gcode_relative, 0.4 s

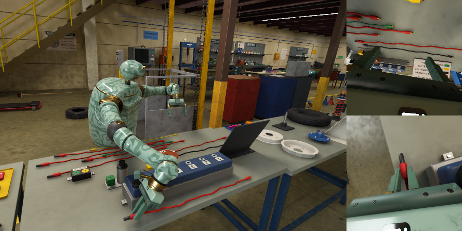R 433 -700 39, -47 -33 -82, -58 82 0, 16. L 457 119 171, 28 -50 -82, 87 50 0, 110. Base. Camera 639 -1284 627, -15 94 -31, 98 17 6

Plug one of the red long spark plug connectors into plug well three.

T1 G91 G1 X1.7 Y4.6 Z66.9 A1.2 B-1.5 C-0.9 S0.0
